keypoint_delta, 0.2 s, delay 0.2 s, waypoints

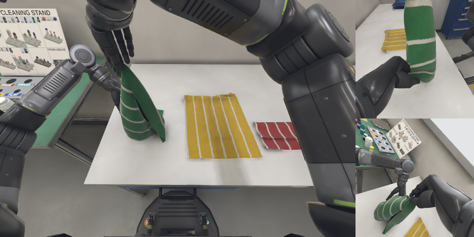R -148 170 290, -8 99 10, -57 -13 81, 0, tips 15 38 126, 22 51 126, 3 51 126, -13 47 122, -28 49 110. L -197 392 305, 1 85 -53, -97 -11 -19, 0, tips 15 -40 126, 21 -52 126, 4 -48 126, -12 -47 122, -28 -49 109. Base. Head 0 47. Camera 1296, 0 81 59, 100 0 0

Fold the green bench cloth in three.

R561491490502500498497499505t501514495i499493497m501497499r500500500l500500500 L470427479501518531499519539t501485495i499509497m501504498r500500500l500499500 B500500500
